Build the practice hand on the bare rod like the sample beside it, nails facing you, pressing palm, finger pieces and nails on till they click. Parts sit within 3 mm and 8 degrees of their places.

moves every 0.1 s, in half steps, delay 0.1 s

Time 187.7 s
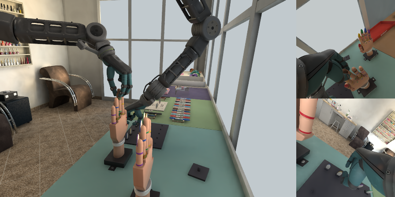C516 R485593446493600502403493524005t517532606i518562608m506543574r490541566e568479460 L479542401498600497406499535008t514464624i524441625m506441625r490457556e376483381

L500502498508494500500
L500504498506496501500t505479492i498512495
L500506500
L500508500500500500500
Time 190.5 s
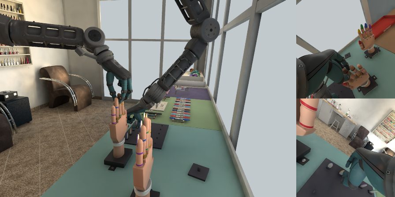C516 R484598446493600502403493525005t517532606i518562608m506543574r490541566e566482457 L479546401498600501405498532010t515466623i525441625m505441625r490457556e376484378

R498508500t500504500i500495500 L498450500t500506501i499493500m501492500r500501505
R500502500i501495500 L494452499500496500500i499496500m501496500r500501506
Ri501495500 L485464499500490500500r500501505
Rt500501500i501495500 L467482499500482500500r500501505
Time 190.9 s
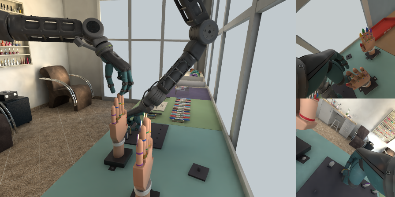C516 R484601446493600502403493525000t517537607i518557608m506543574r490541566e564483456 L478538401498600501405498531024t515472624i525433625m506433625r490458560e374482378

Rt500499499i500498499 L447500499500478498500r500501504
Rt500502498i500496498m500500498r500500498 L422522496499474496500
Rt501506497i501493496m500500497r500500497 L401540496499468496500
Rt501507497m500500497 L389554495500466498500r500500501
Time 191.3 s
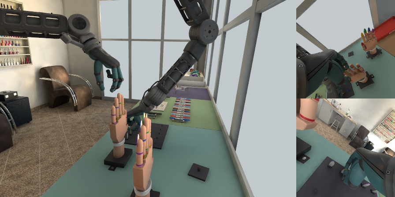C516 R484600446493600502403493525000t517537606i519553608m506543574r490541566e564483456 L467537400499600501401499515024t515473624i524433625m506433625r490460565e365477366

Rm500500497r500500497 L385560495500468498500
Ri501494496m500500497r500500497 L387560495502470498500
Rt501506497m500500497 L393558496502472498500
Rm500500497r500500497 L411546496500478498500
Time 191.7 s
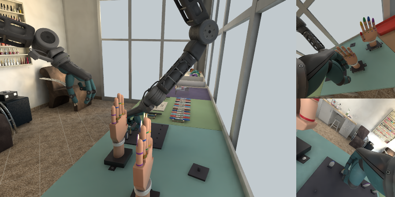C516 R484600446493600502403492525000t517538606i519552607m506543570r490541562e564483456 L442550399501600501400501490024t515473624i524433625m506433625r490460566e356466345

Rm500500497 L434532499500484500500
L465516499
Rm500500497r500501498 L489506498500498500500
hold
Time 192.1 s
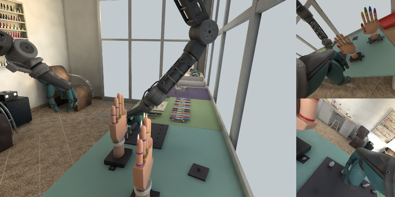C516 R484601446493600502403493525000t517538606i519552607m506543566r490541559e564483456 L427557398502600501402502478024t515473624i524433625m506433625r490460566e354460339

hold
Rm500501498r500501498
hold
L502500500
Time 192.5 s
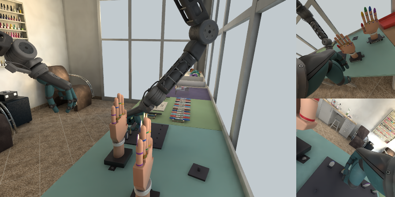C516 R484601446493600502403493525000t517538606i519552607m506544563r490542556e564483456 L427557398502600501403502478024t515473624i524433625m506433625r490460566e354460339

L504500499
hold
hold
hold
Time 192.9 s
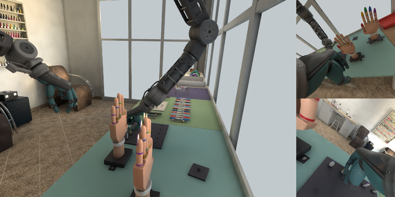C516 R484601446493600502403493525000t517538606i519552607m506544563r490542556e564483456 L428557398502600501402502478024t515473624i524433625m506433625r490460566e354460339

R500474498
R498444492e526472525
R494418479e529462533 L500500502
R486400462500498502500e530460528
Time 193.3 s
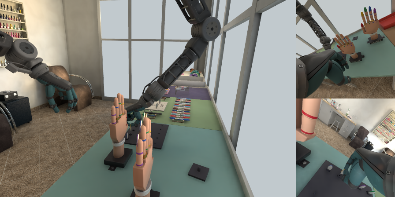C516 R484592444493600502403493525000t517538605i519552607m506544563r490542556e567480459 L428557398502600501402502478024t515473624i524433625m506433625r490460566e354460339

R483392448500496502500e529464521
R481390441e523470514
R478390435500498500500e517478505
R478392433500498500500
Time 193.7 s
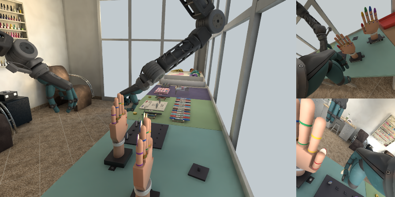C516 R480568433492600502403492523000t517538605i519551607m506544563r490542556e573473464 L428557398502600501402502478024t515473624i524433625m506433625r490460566e354460339

R479394431500496502500
R483398426498496502500
R485410426
R490428431500498502500
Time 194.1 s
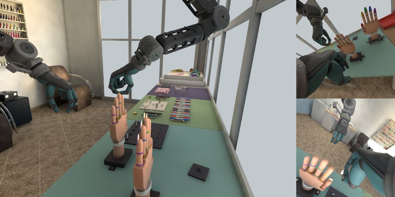C516 R476546417491600501403491521000t517538605i519552607m506544563r490542556e576470460 L428557398502600501402502478024t515473624i524433625m506433625r490460566e354460339

R502470451500496502500
R513510473
R510520490
R504508497
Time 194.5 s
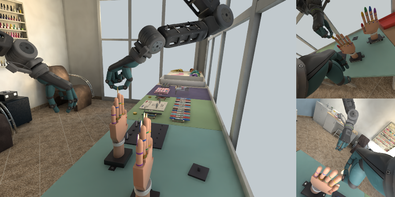C516 R476541408490600502402490519000t517538605i519551607m506544563r490542556e577471454 L428557398502600501402502478024t515473624i524433625m506433625r490460566e354460339

hold
hold
R504502501498500500500
R506504501496500501500e499498515
R509506502494500499500
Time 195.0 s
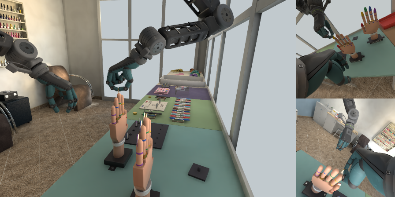C516 R477542408490600501402490519000t517538605i519552607m506544563r490542556e578471454 L428557398502600501402502478024t515473624i524433625m506433625r490460566e354460339

R507506503
R504506501498500500500
R502508500
R500508500
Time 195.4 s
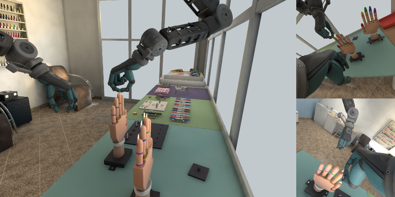C516 R478543408490600498402491520000t517538605i519552607m506544563r490542556e578470456 L428557398502600501402502478024t515473624i524433625m506433625r490460566e354460339

R500508500
hold
hold
hold
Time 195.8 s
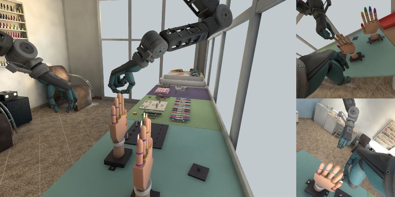C516 R478544408490599498402491520000t517538605i519552607m506544563r490542556e577470456 L428557398502600501402502478024t515473624i524433625m506433625r490460566e354460339

R500504500
R500508500
R502512502
R504514501
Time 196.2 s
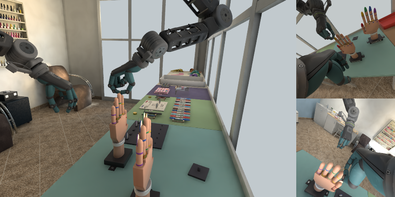C516 R478545408490599498402491520000t517538605i519552607m506544563r490542556e577471456 L428557398502600501402502478024t515473624i524433625m506433625r490460566e354460339

R502510502
hold
R500502500
R500498500
R500498498
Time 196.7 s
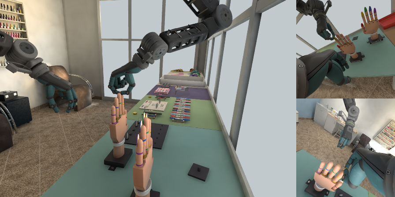C516 R478546408490599498402491520000t518539605i519552607m506544563r490542556e577471456 L428557398502600501402502478024t515473624i524433625m506433625r490460566e354460339

hold
hold
hold
Rt501503499i501496498
Rt500500499i500499500
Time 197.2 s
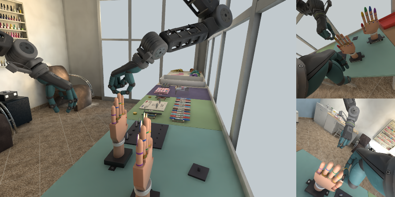C516 R478545408490599498402491520000t518539605i519552607m506544563r490542556e577471456 L428557398502600501402502478024t515473624i524433625m506433625r490460566e354460339

Rt500498500i500502500
Rt500496500i499505500
Rt500492501i499510500m500499503r500499503
Ri499509500m500499506r500499505
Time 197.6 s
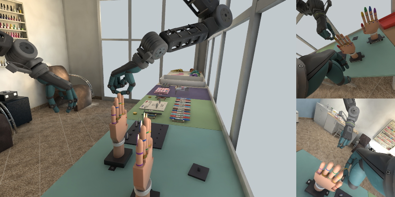C516 R478545408490599498402491520000t518536605i519555607m506544563r490542556e577471456 L428557398502600501402502478024t515473624i524433625m506433625r490460566e354460339

Rt500498501m500498507r500498508
Ri500502500m500500506
Rt500501500m500501505r500499505
Rm500501504
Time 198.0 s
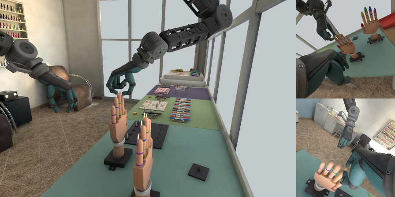C516 R478545408490599498402491520005t518532606i518563607m506543571r490540564e577471456 L428557398502600501402502478024t515473624i524433625m506433625r490460566e354460339

R498494500
R498484500
R498480500
R492480502500498498500
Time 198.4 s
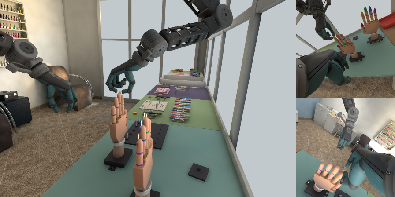C516 R478543408490599498402491520006t518532606i518563608m506543574r490540565e577470456 L428557398502600501402502478024t515473624i524433625m506433625r490460566e354460339

R486486501499498496500
R480494502
R484502501500500498500
R492508502
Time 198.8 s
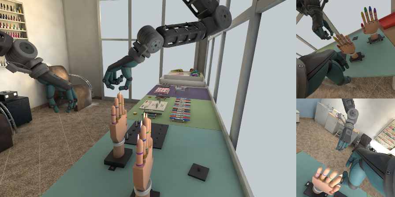C516 R475541408492600497402493519006t518532606i518563608m506543574r490540566e576472456 L428557398502600501402502478024t515473624i524433625m506433625r490460566e354460339

R500510500
R506512501
R510514500t500500501
R512518500
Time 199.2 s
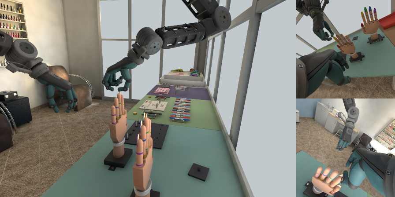C516 R475542408492600497402493519004t518534604i518563608m506543574r490540566e576472455 L428557398502600501402502478024t515473624i524433625m506433625r490460566e354460339

R510518500t500497503
Rt500495504
R502508500t500493505
R496500499t499491507
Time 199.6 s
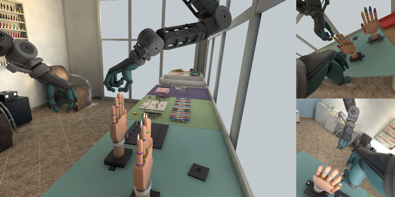C516 R476543408492600497402493519001t518537602i518563608m506543574r490540566e576472456 L428557398502600501402502478024t515473624i524433625m506433625r490460566e354460339

R494494499t499491507
R496490501t499492506
R500492500
R500496500
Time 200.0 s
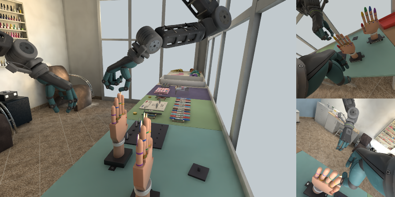C516 R475541408493600497402493519009t517528609i518563608m506543574r490540566e576472455 L428557398502600501402502478024t515473624i524433625m506433625r490460566e354460339

Rt501500500
Rt501504497
hold
R501490506500502500500t500504497
R506476517502502500500
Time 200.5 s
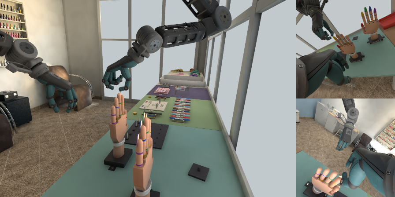C516 R475541408493600497402493519008t518530608i518563608m506543574r490540566e576472455 L428557398502600501402502478024t515473624i524433625m506433625r490460566e354460339

R513488542506502499500
R519522572508502498500
R523550589508502498500
R525566593508502498500e497474554
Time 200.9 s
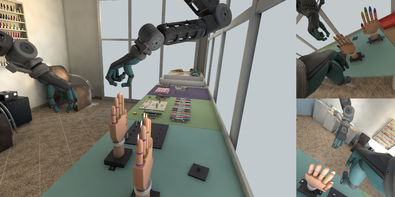C516 R477540418493600501402493520006t518532606i518563608m506543574r490540566e578468461 L428557398502600501402502478024t515473624i524433625m506433625r490460566e354460339

R523574591508502500500e493482544
R523576589508502500500
R522578585508504498500
R522580585508504498500
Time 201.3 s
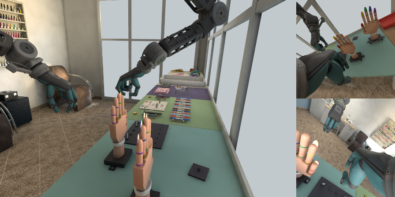C516 R483556438494600507403492521006t518532606i518563608m506543574r490540566e577463471 L428557398502600501402502478024t515473624i524433625m506433625r490460566e354460339

R521584583508502498500
R521586581508502498500
R517586574506502499500
R516586566506502499500e477534488
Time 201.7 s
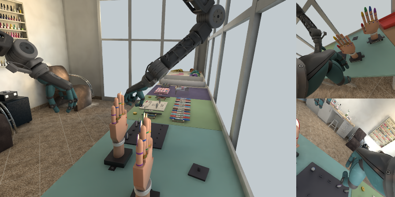C516 R487574457495599513403492523006t518532606i518563608m506543574r490540566e575466471 L428557398502600501402502478024t515473624i524433625m506433625r490460566e354460339

R511578553506502499500
R505564532504500499500
R501542514502500500500
R501518506
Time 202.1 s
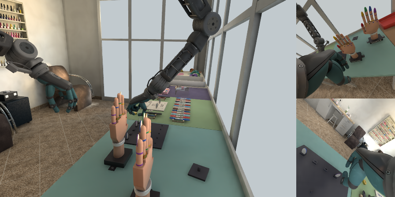C516 R490591468496599516403492523006t518532606i518563608m506543574r490540566e570474468 L428557398502600501402502478024t515473624i524433625m506433625r490460566e354460339

hold
hold
hold
R498514498502496498500
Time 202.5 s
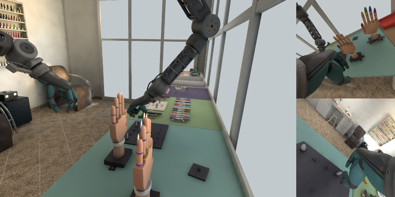C516 R490593469496599517403492524006t518532606i518563608m506543574r490540566e569475466 L428557398502600501402502478024t515473624i524433625m506433625r490460566e354460339

R496528499504494497500
R496530501502496498500
R498526502500498498500t500503500i500495500
R501518504
